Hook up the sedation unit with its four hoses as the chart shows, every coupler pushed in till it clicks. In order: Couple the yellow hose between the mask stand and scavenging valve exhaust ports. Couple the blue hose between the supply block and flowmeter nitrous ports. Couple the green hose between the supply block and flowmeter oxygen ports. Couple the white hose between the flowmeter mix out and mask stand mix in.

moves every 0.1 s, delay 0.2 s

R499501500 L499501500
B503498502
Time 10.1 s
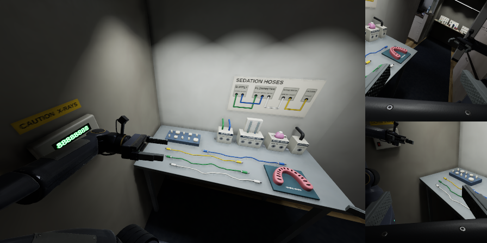C532 R598593274422509562562501578110e607585168 L484580327599513497501469405110e427550255

B510492507
B520484515
R503502501 B530475523
B537469529
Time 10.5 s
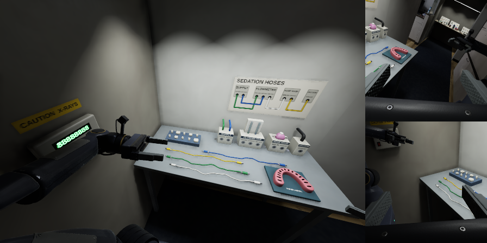C532 R598592274422509562562500578110e609585169 L484580327599513497501469405110e428550255

B545464534
B550461538
B552459539
B553458540
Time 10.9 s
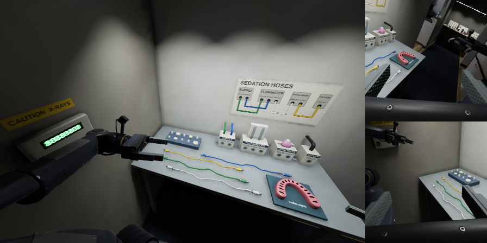C532 R598593274422508562562501578110e607585169 L484580327599513497501469405110e427550255

B552459539
B546463535
B541467531
B532474525
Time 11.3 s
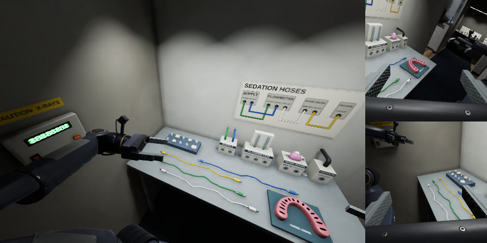C532 R598593274422508562562501578110e604585166 L484580327599513497501468405110e424550254

B524480519
L497501499 B514488511
hold
hold
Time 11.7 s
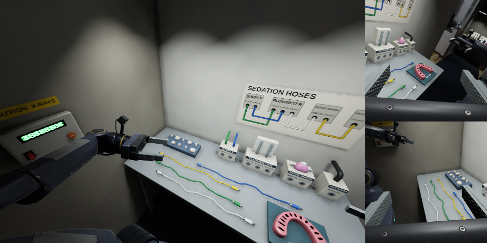C532 R597593274422508562562501578110e606585168 L484580327599513497501468405110e426550254

hold
hold
hold
hold
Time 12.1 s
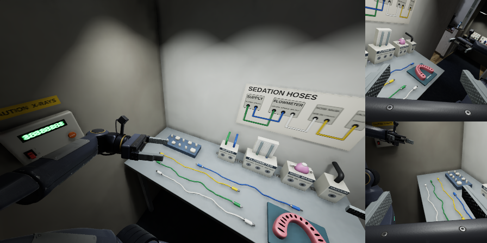C532 R598593274422509562562501578110e608585168 L484580327599513497501469405110e427550255

hold
R505501508499503503460 L501503507499498500460
R512502516499506507460 L502505516498495501460
R518503523499508510460 L504507523497493502460
R522503527499510512500 L505507527496491502500
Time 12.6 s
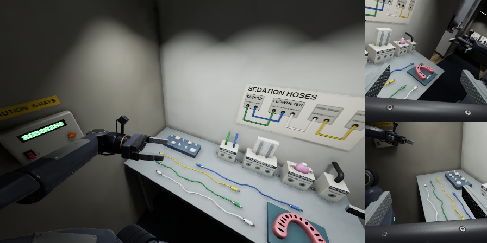C532 R599593276423507564564503577110e609586170 L485581329599513498503468405110e428550257

R525503531498512513460 L505508530495490502500
R527503533498512514460e516510513 L504509532496489502500
R529504535497512515466e518513514 L503510534496489502500
R530505535497512515500 L503510534496488502460
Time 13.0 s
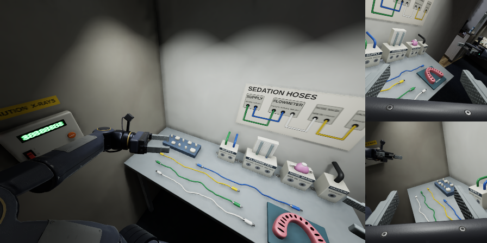C532 R609594288433496574573517567072e615589175 L487584341598517510515462409108e430547262

R531505536497513515500 L503510535496488503460
R531505537497513516500 L502511535496488503473
R531505538497513516500 L501511535496488503500
R531506539496513515500 L500511535496488502500
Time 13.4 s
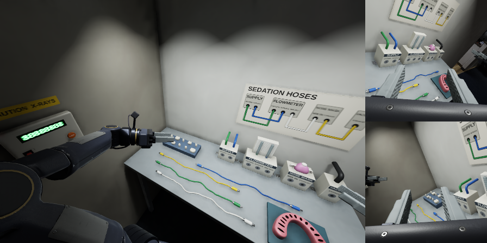C532 R621596302448486584577535553045e623595182 L488587355595521524531458415050e433546269

R530506539495512515500e515512523 L500511534496488502500
R529507540495512515500e514511525 L499512535496487503500
R528508540495512515500e513509527 L499512535497487503500
R526508540493512514500e511505529 L498512535497487503500
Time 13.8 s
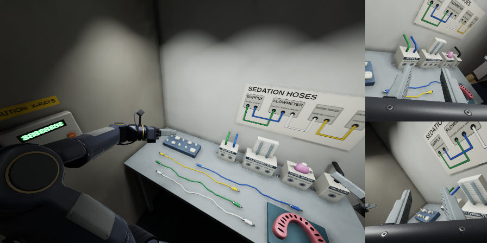C532 R635598320469482593574557536045e629600192 L489592371588527540548454425045e437545276

R520509536492512514500e507499525 L497513535497486502500
R513510529490511513500e503494519 L496513534497486502500
R505511521488511511500e499486514 L495514535496485502500
R499512515486511509500 L494514534496485503500
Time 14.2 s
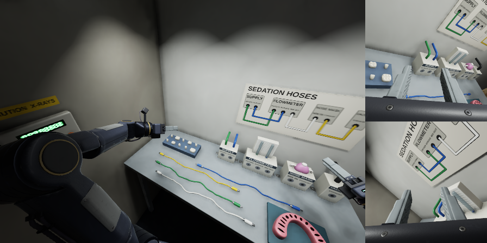C532 R643601334485486598566572520045e632600202 L488597384579532553561453436045e440544284

R493513513485510508500 L493514533496485503500
R490514514484510506500 L492514532497485503500
R487515514484510505500 L492515530497485502500
R485515514483510504500 L491516529497484502500
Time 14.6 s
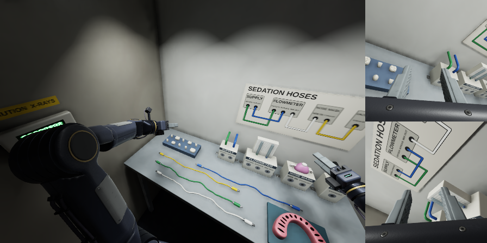C532 R643607341500505600558582496045e630591207 L486602398565538566575453453045e444545291

R482516513484509504500 L490516527497484502500
R480516513484510503500 L490517526496484502500
R478518512484511503500 L489517525496483503500
R477516512484511503500e468462536 L488518523497483503500
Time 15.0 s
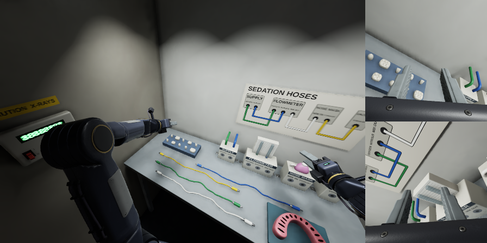C532 R636614348514531594549580466045e623576217 L482609412546544577585453476045e449546298

R475517511484511504500e473472536 L487518521497482503500
R475517510485512503500 L487520518496483502500
R475520507485512503500 L488519515496483502500
R476520506485513503500 L488520513497483503500e527505516
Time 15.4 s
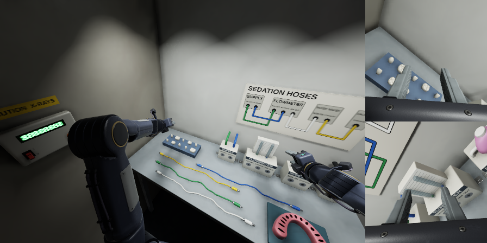C532 R628619352525549584539574445045e614565230 L478616420527549583590456497045e455548305

R477519505486513503500 L488519510497483503500
R479519504486514502500 L488519506497484503500
R480519503486514501500 L487520503496484503500
R480518502486514501500 L488520501497485504500
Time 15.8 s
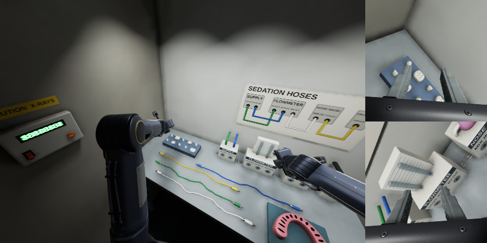C532 R618627355536566566525562425045e611566244 L473623426505554584589459521045e464550311

R482518500487514500500 L489520499497486504500
R483518499488515499500 L491519498497486504500
R484517499488515498500 L490519496496486504500
R484517499488515498500 L490519494497487504500
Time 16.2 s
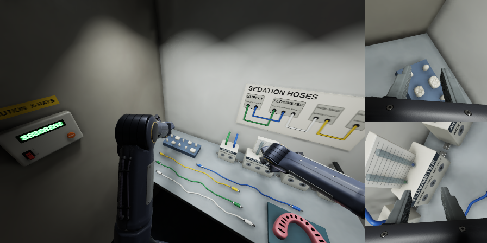C532 R611634356547577544507546411045e605570260 L468631426485558580584465541045e471554316

R484518499489515497500 L491519492497487504500
R483518499489516496500 L492520491497487504500
R483517498490516495500 L492519491496488505500
R481518497490515494500 L492520489496487505500
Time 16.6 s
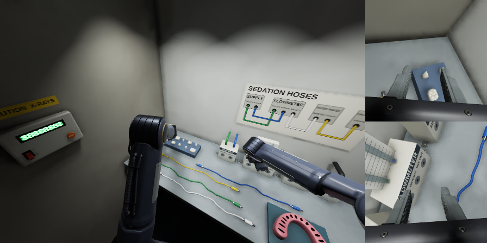C532 R603642356558580516486529405045e596576275 L464640424465560572576473560045e477557320

R477519492489514493500 L493521487496488506500
R473519486487512493500 L494522486496488506500
R470521482487512492500 L494523485496488507500
R470522482487511491500 L494524484496488507500
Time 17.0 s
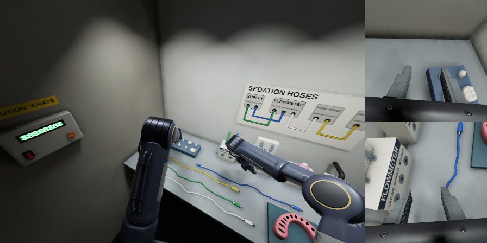C532 R595649354565576494470518406045e584585289 L462647420450561562567482572045e484563324

R467526482487511491500e455524524 L496528483495489508500
R467526483488510491500e450522520 L496529483495490508500
R472525486490508493500e454522516 L497528485495492506500
R481522490493506495500e467521511 L498523489496494505500
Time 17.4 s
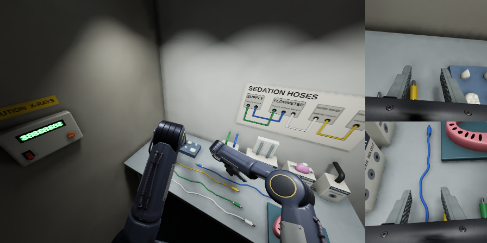C532 R582658347571564470457505410045e567594298 L459658414435558549556493583045e491571330

R490514494e482513506 L499514493
hold
L500500498
hold
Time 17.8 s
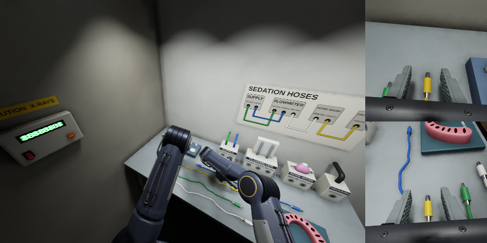C532 R575665344572556460451500413045e558600301 L459666410428556541550500587045e494576332

R501501499500501500500
hold
R501501498500500500500
L501500498
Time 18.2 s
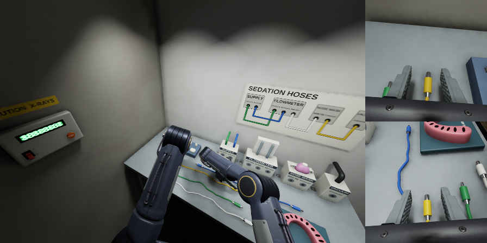C532 R575665344572556459450500413045e558600301 L459666410428556541550500587045e494576332

hold
hold
hold
R500515500500501500478e493510503 L501514502500500500478
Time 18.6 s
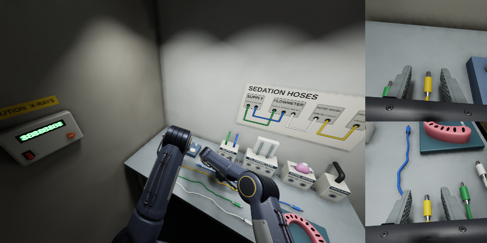C532 R575665344572556459451500413045e558600301 L459666410428556541550500587045e494576332

R500528501e489518505 L501527505
R499534501e491523506 L501533505
R499527500e496519504 L501527501501500501500
R500516498e497511503 L501516498
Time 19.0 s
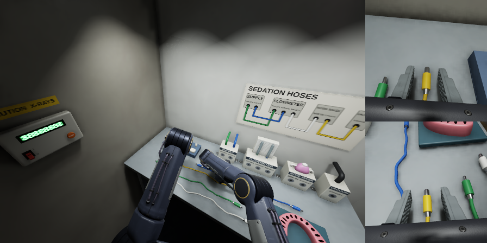C532 R575674345572556458450500413045e555606302 L459674412428557541550500587023e496583336

R501507498
hold
R500500499500500501477 L500500499500500499477
R500500499
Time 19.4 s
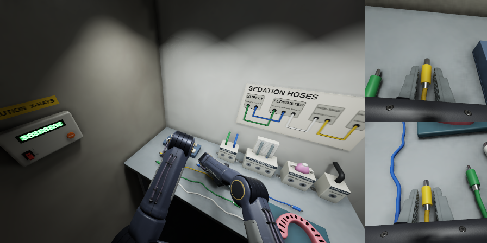C532 R575678345572556459450500413023e555608303 L459678412428556541550500587023e498586337

L500500499500500500500
hold
hold
hold
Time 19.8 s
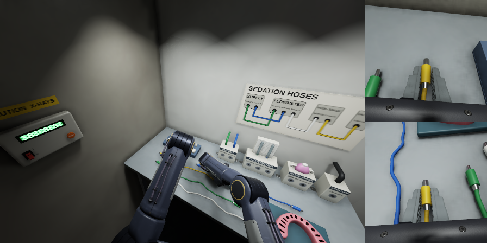C532 R575678345571557459450500413014e555608303 L459678412428556541550500587015e498586337

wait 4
R501501498
hold
hold
R500500498
hold
R501498498 L501497498
R503484498 L502483498500501500500
R506467496500499500500 L506466497500502500500
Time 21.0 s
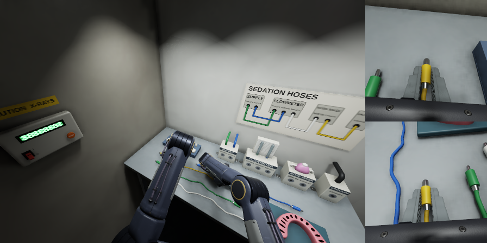C532 R575678344571557459450500413014e555608303 L459678412428556541550500587014e498586337

R513454494501496500500 L513454494500504500500
R521453490500493500500 L521452491500507500500
R529456487500490500500 L530456487500510500500
R535462485500488500500 L537462484500512500500
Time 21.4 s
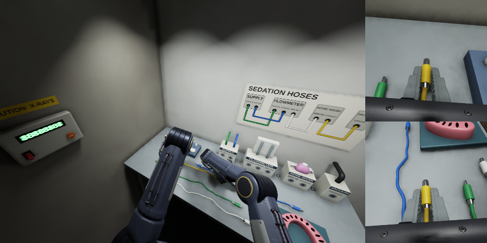C532 R580662343573557463455500411014e560593298 L464662410431556546555500583014e495573329

R540469484500486500500 L543469482501513501500e505474470
R542475484500485499500 L548474480501514501500e506478470
R540481484500485499500 L550481479500515500500e506482473
R539485484500484500500 L552485478500515500500
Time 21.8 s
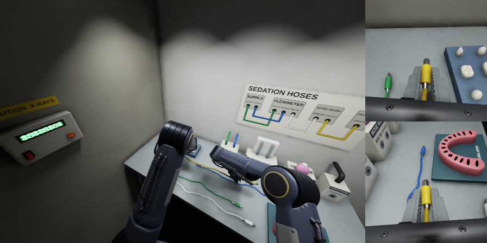C532 R593649338578557475470500405014e571575287 L478649405439556556568500574014e496561317

R537489485500485500500 L551489478500515500500
R537491486500485500500 L553491477500515500500
R535493487500485500500 L553493477500515500500
R533494488500485500500 L553496476500515500500
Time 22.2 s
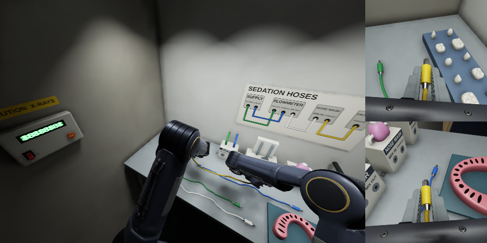C532 R609644332582556493492500400014e580564273 L500643396452556568582500557014e498556308

R531496488500485500500 L554497477500515500500
R529498489500485500500 L552498477500514500500
R526499490501487500500 L548499478499513500500
R522499492501489500500 L542500480500511499500
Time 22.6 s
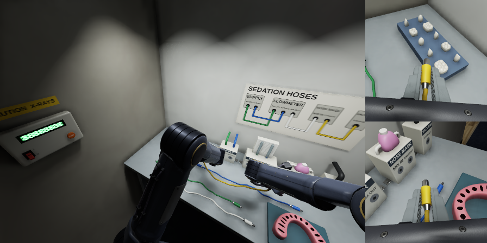C532 R623641327582557511513500401014e587558261 L522641387468556577592500539014e501555301

R512500495500493500500 L524500489500506499500
R504500498
L499501500
hold
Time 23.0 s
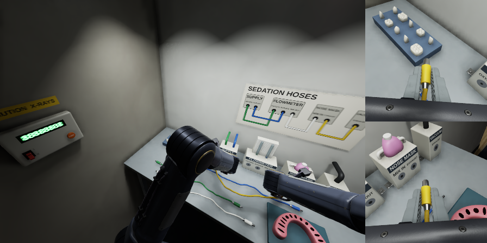C532 R631641325580557522527500404014e590556255 L536641381478556580596500527014e503555299

hold
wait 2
R498500499 L498500500
hold
hold
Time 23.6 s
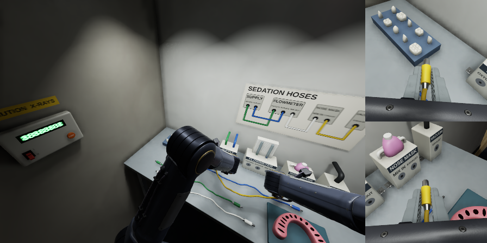C532 R631641325580556522527500404014e590556254 L536641381478556580596500527014e503555299

L499501499
hold
B501496500
B505485500
B511470500
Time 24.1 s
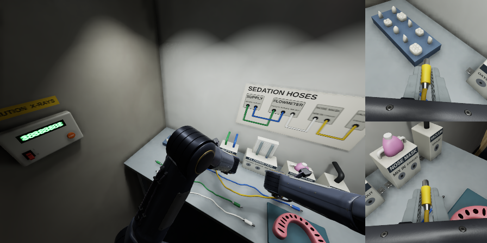C532 R630641325580556522527500404014e590555254 L536641381478556580596500527014e504555299

R503502499 B516456499
B518449499
B517449499
B515456499
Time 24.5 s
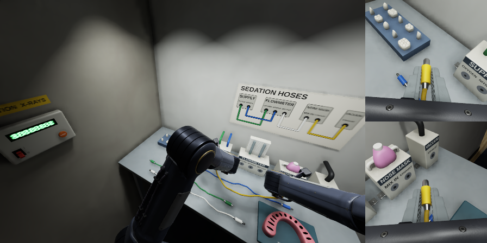C532 R631641325580557522526500404014e590556254 L536641381478556580596500527014e504555299

B511468499
B506483500
hold
hold
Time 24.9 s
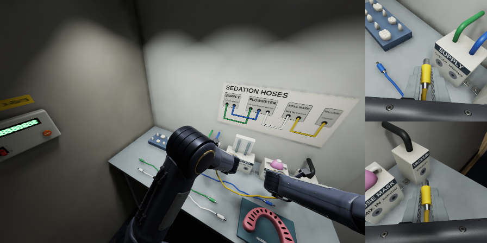C532 R630641325579557522527500404014e588556255 L535641381477556580596500527014e502555300

L499501499500501500500
hold
hold
hold
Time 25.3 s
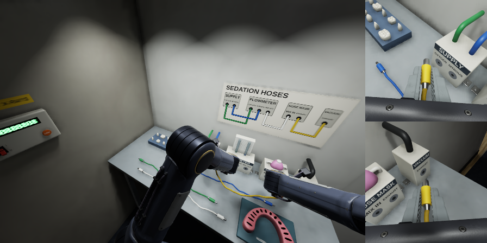C532 R630641325580556522526500404014e590556254 L536641381478556580596500526014e503555299

hold
hold
R507500497500496500500 L515501492500504500500
R516501494500491500500 L533501484500508500500
R523501491500488500500 L547501477500512500500
